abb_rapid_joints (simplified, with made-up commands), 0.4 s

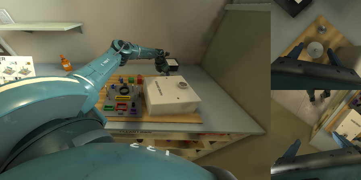R joints 153 27 -121 86 -37 99 -132, 392 -142 434, 0 0 -100, 0 100 0, 110. L joints 95 28 -124 42 -53 44 -16, 718 300 79, 47 -17 -87, -33 -94 1, 82. Torso joints 499. Base. Head 42 43. Camera 91 55 485, 54 49 -68, 67 -74 0
T_ROB_R: MoveAbsJ [153.2,26.7,-120.9,86.2,-36.8,99.4,-131.7], v10, fine, tool0;
T_ROB_R: g_MoveTo 110.0;
T_ROB_L: MoveAbsJ [94.8,27.9,-124.4,41.7,-53.5,43.6,-16.0], v10, fine, tool0;
T_ROB_L: g_MoveTo 82.0;
Set_torso [499.2];
Set_base [0.0,0.0,0.0];
Set_head [41.9,43.0];

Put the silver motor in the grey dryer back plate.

T_ROB_L: MoveAbsJ [92.2,27.4,-123.8,40.2,-53.3,42.1,-17.2], v60, fine, tool0;
T_ROB_L: g_MoveTo 51.0;
Set_base [-0.3,-0.1,0.0];
Set_head [41.8,42.9];
